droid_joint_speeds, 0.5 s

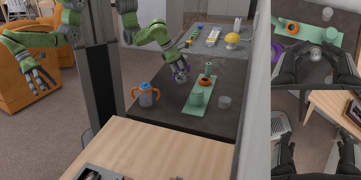R joints 56 -54 67 97 91 -139 21, 326 -302 989, 45 36 -82, 89 -26 37, 126, tips 18 -74 147, 18 74 147, -18 74 147, -18 -74 147. L joints 7 -23 31 110 114 123 -88, 419 337 958, 24 43 -87, 86 -51 -1, 30, tips 18 23 147, 18 -23 147, -18 -24 147, -18 25 147. Torso joints 796. Base. Camera 1322 -171 1516, -81 23 -53, 31 95 -7

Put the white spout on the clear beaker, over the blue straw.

[0.00, 0.00, 0.00, 0.00, 0.00, 0.00, 0.00, 0.00, 0.000, 0.000, 0.000, 0.000, 0.000, 0.000, 0.000, 0.000, 0.000, 0.000, 0.000, 0.000, -0.25, -0.28, 0.16, 0.31, 0.34, 0.01, -0.66, 0.76, 0.000, 0.000, 0.000, 0.000, 0.000, 0.000, 0.000, 0.003, -0.003, 0.000, -0.002, 0.000, 0.000, 0.000, 0.000, 0.000]
